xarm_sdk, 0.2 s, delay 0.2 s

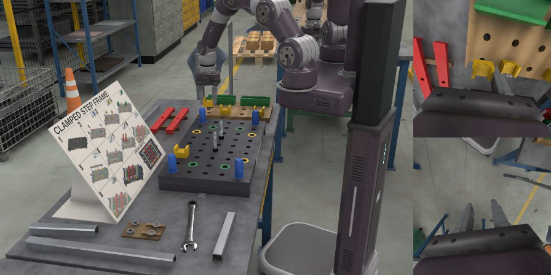R 233 -382 180, 0 0 -100, 75 66 0, 40. L 490 73 53, 0 0 -100, -93 -37 0, 41. Base. Camera -473 1485 643, 52 -75 -40, -83 -56 -3
right.set_servo_cartesian([232.5, -381.9, 179.8, 179.9, 0.1, 131.6])
right.set_gripper_position(361)
left.set_servo_cartesian([490.0, 72.6, 53.4, -179.7, 0.2, -68.5])
left.set_gripper_position(373)
base.move(0.0, 0.0, 0.0)

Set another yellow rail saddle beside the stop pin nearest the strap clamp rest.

right.set_servo_cartesian([232.9, -382.2, 179.6, 179.9, 0.1, 131.6])
left.set_servo_cartesian([490.7, 72.4, 71.6, -179.9, 0.3, -68.5])
left.set_gripper_position(286)
